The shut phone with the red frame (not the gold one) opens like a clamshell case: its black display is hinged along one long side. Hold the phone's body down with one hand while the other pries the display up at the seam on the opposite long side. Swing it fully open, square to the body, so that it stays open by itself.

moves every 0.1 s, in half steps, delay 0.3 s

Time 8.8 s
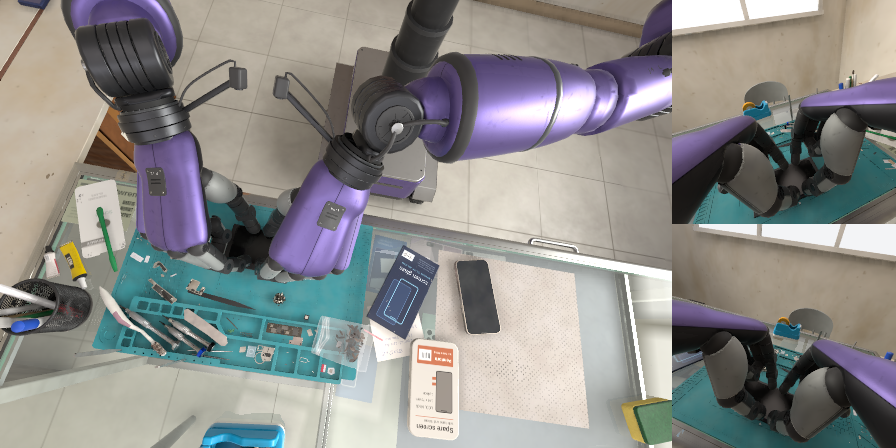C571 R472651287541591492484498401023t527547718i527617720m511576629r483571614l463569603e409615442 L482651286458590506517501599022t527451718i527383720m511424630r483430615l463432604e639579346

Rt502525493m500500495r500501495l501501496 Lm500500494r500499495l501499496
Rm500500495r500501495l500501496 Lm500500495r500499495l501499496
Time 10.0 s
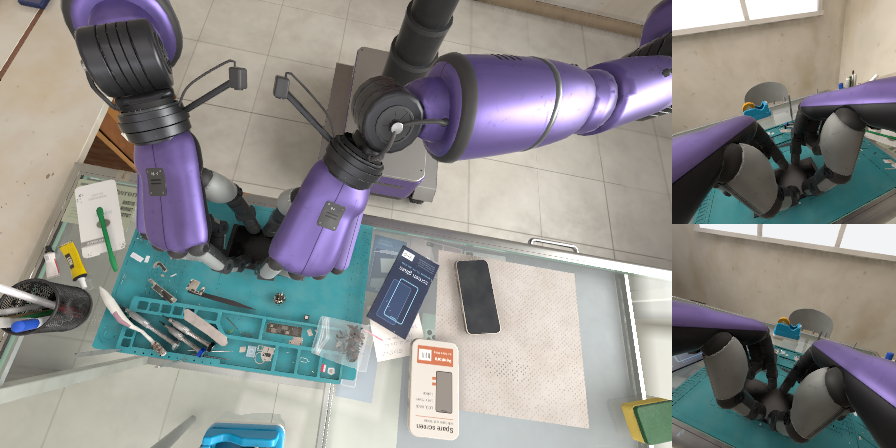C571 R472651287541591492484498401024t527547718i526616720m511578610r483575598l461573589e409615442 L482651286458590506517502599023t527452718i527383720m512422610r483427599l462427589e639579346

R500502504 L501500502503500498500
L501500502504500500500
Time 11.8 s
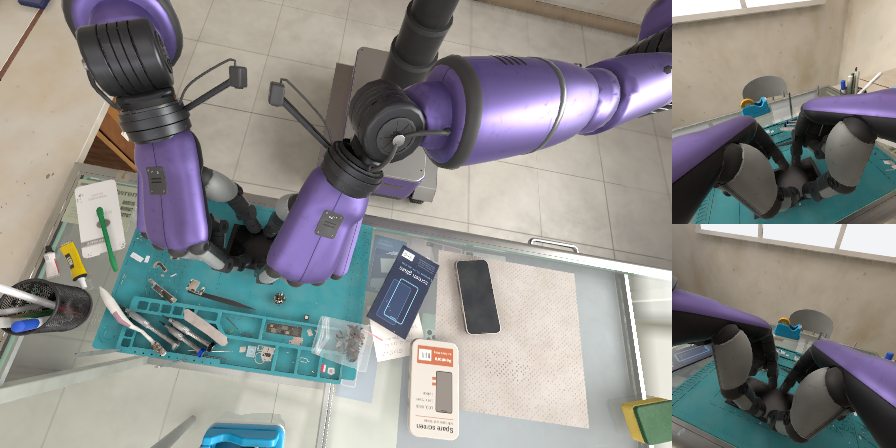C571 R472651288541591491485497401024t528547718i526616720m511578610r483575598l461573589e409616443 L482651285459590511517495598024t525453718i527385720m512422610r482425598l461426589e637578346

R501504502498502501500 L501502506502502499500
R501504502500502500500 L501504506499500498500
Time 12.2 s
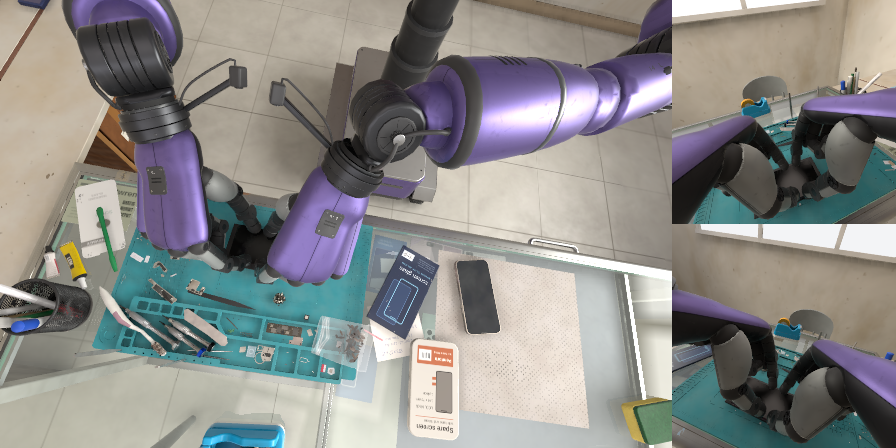C571 R472651288541591491484497401024t528547718i526616720m511578610r483575598l461573589e409616443 L482651285459590511517496598024t525453718i527384720m512422610r482425598l461426589e637578346

R500502500507500500500 L501508506496500500500
R500500500507500500500 L500510504
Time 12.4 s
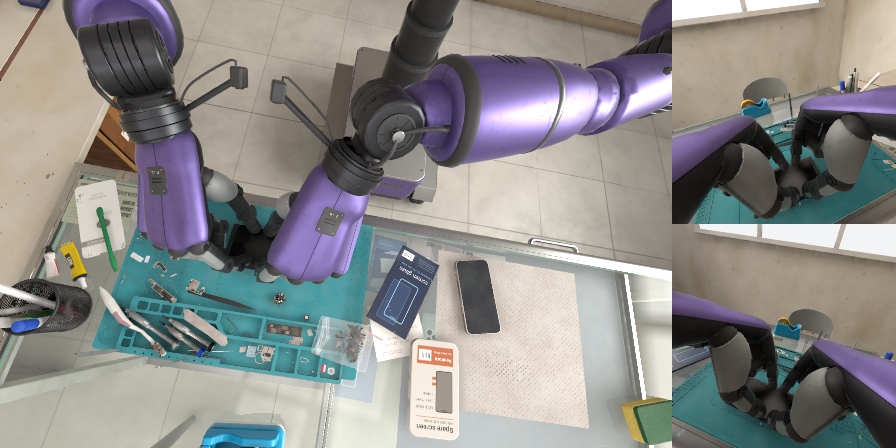C571 R472651287542590491484498401024t527547718i526616720m511578610r483575598l461573589e409616443 L482651285459591510517497599024t526452718i527384720m512422610r482425598l461426589e637579346

R500500500506500499500
R499500498508502498500
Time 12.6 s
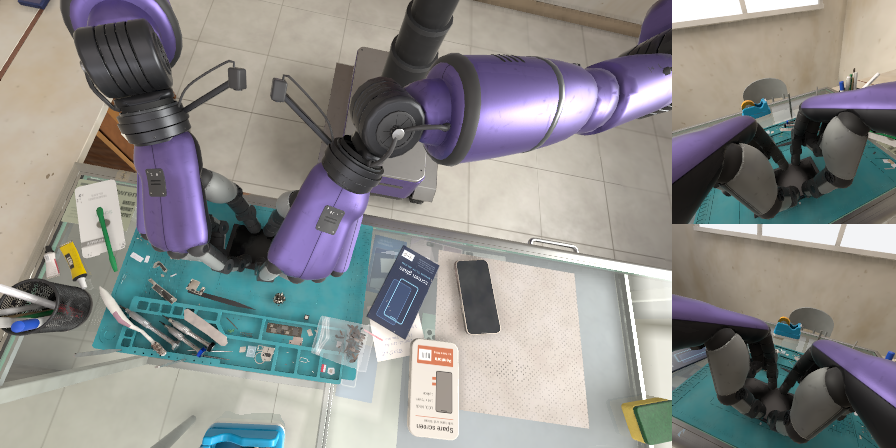C571 R472651287542591493484499401024t527547718i526616719m511578610r483575598l461573589e409615442 L482651286459591509517498599023t526452718i527383720m512422610r482425598l461426589e638579346

R499500498509500499500 L500510504496498500500
R499498498509500499500i504475493m500501499
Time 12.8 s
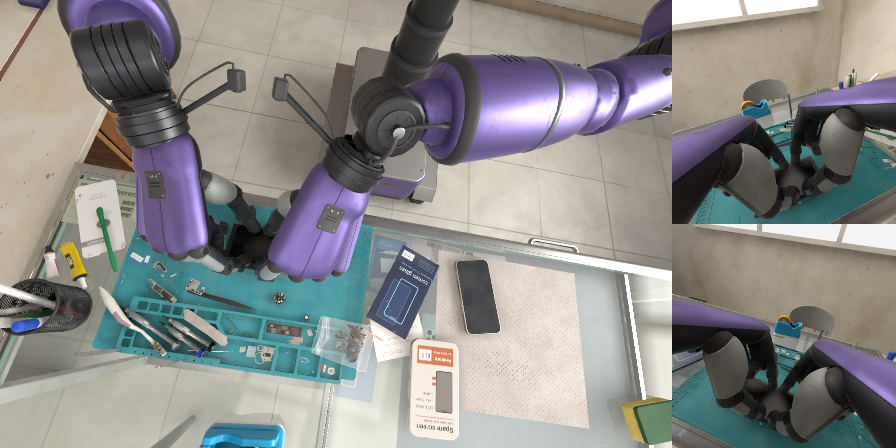C571 R472651287542591495484501401024t527547718i526616719m511578610r483575598l461573589e409615440 L482651286459591509517498598023t527452718i527383720m512422610r482425598l461426589e638579346

R500498500509500499500 L499510503
hold
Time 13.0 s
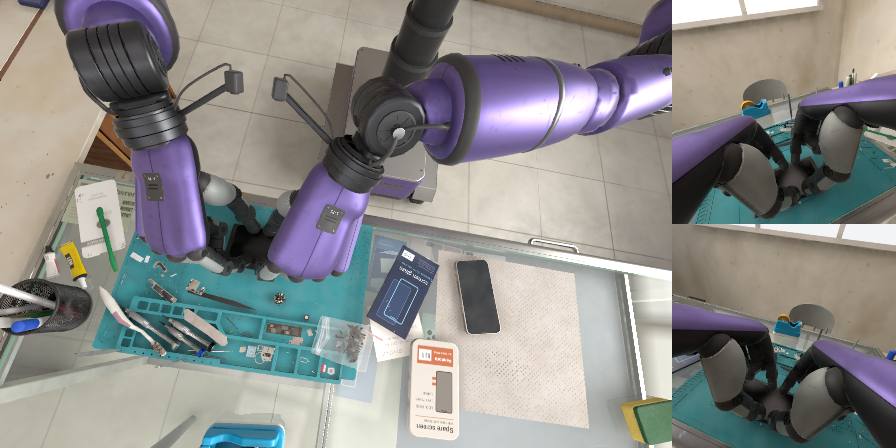C571 R472651287543590496484504401024t526547718i526615719m511578610r483575598l461573589e410615439 L482651286459591509517499598023t527452718i527383720m512422610r482425598l461426589e638579346

hold
R501498502 L499502503
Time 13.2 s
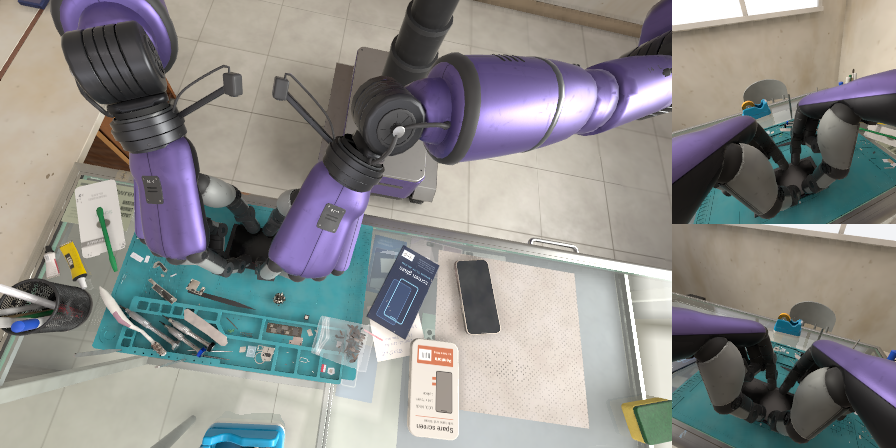C571 R472650287543590498484506401024t526547718i527615719m511579609r483575598l461573589e410614437 L482651286458591508517499599022t528451717i526384720m512422610r482425598l461426589e638579346

R500498500506500499500 L499498503i504528492
L499496503t500485496i503518495m500501503r500501503l501501503
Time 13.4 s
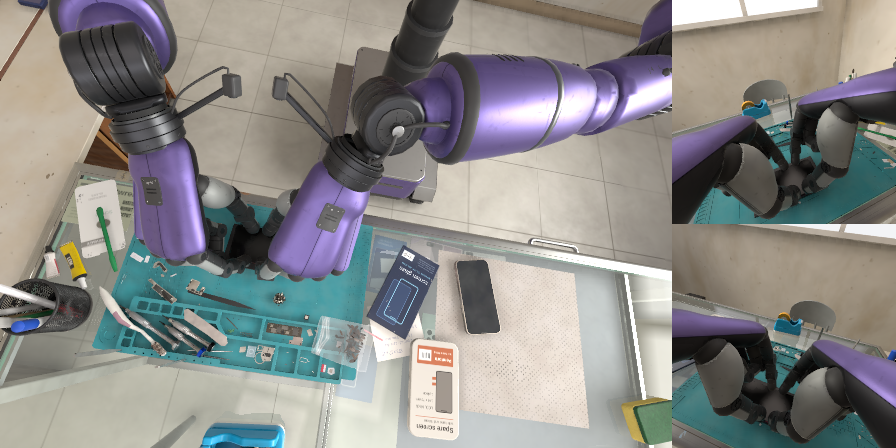C571 R472650287542591498484506401024t525547718i527615719m511579609r483575598l461573589e410614437 L482651286459591508517499599022t528451718i526384720m512422610r482425598l461426589e638579346

Lt498505499i501498498m499502513r500501507l502503508
Lt498518500i500484499m499500512r501506512l502506511
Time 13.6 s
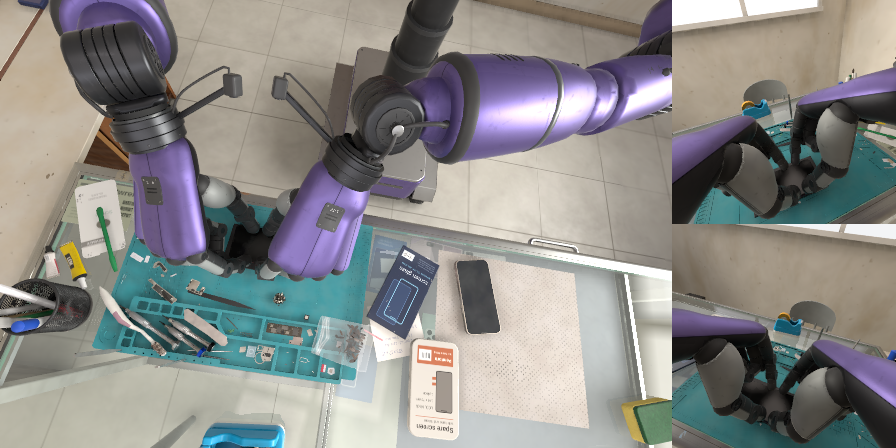C571 R472650287542591498484506402024t525547718i527615719m511579609r483575598l461573589e410614437 L482651286459591508517499599022t528451718i526384720m512422610r482425598l461426589e638579346

Lt498521501i500481500m500501508r500503512l501503510
L501500502t498520501i499485501m500500504l500501507
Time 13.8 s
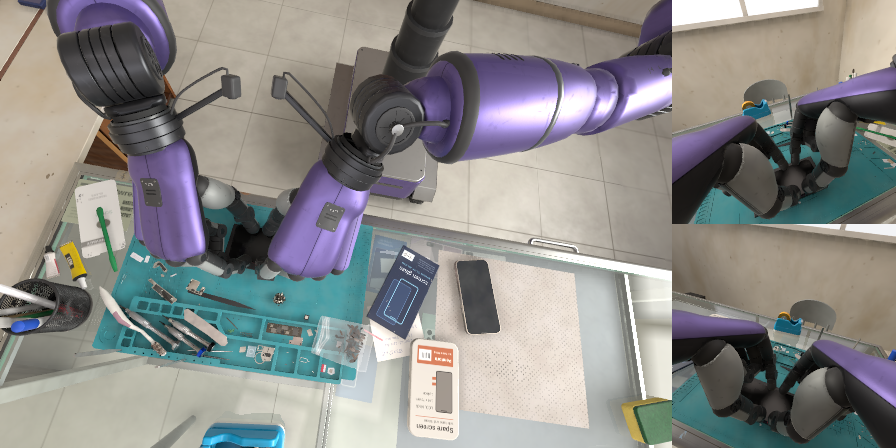C571 R472650287543590500484507402024t525547718i527615719m511579609r483575598l461573589e410613436 L482650286459591508517499599022t528451717i527384720m512423612r482426600l462427590e638579346

Lt500508500i500496500m500501508r500500504l500500503
Lt500500499r500500503l501500502
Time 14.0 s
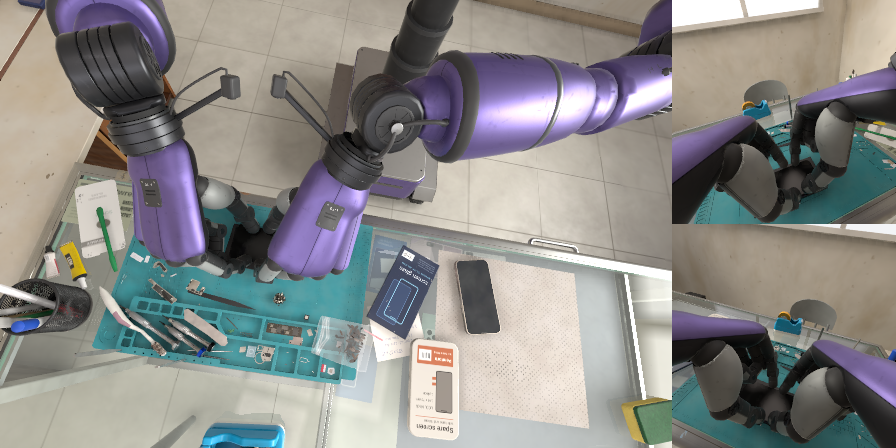C571 R472650287543590500484508402024t526547718i527615719m511579609r483575598l461573589e411613436 L482650286459591507517500599037t527461717i527374719m511423622r483429608l463432599e638579346

Rt502525493m500500501 Lt500497500l501500501
Rt501516496i502485496m500499503r500499503l501499502
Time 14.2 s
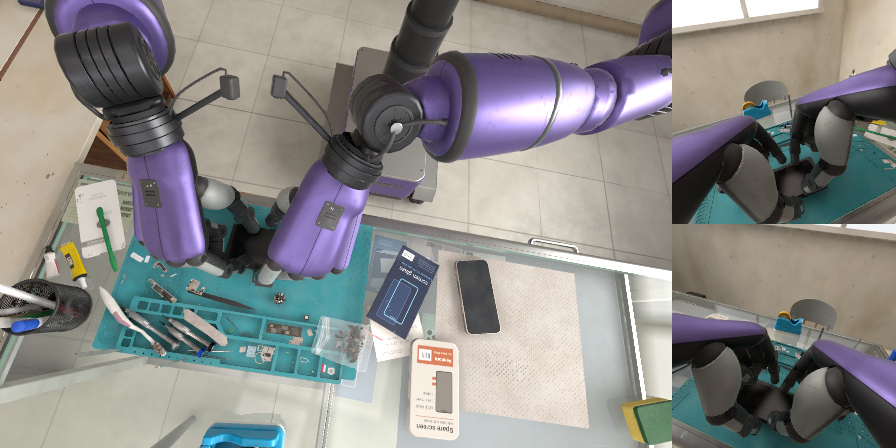C571 R472650287543590500484508402024t526547718i527615719m511579609r483575598l461573589e411613435 L482651286458591507517500599051t526472718i526365719m511424623r483429613l463431602e638580346

Rt501500499i501502499m500498513r500498507l502497509
Rt500488500i499514500m499499512r499499511l502495511
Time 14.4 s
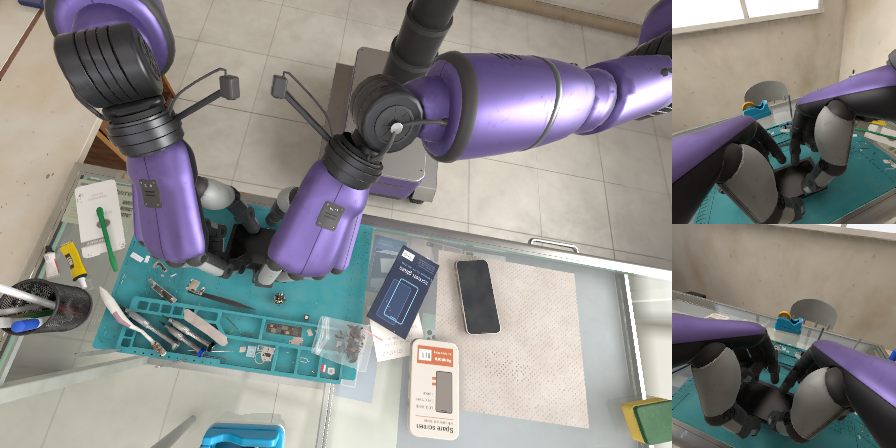C571 R472650287543590501484508402024t526547718i527615719m511579609r483575598l461573589e411613435 L482650286458591507517500599052t526473717i527366719m511424630r483430615l463432604e638580346

Rt500486500i499516500m499499508r500498507l501497511
Rt500488500i499515500m500500504r500499503
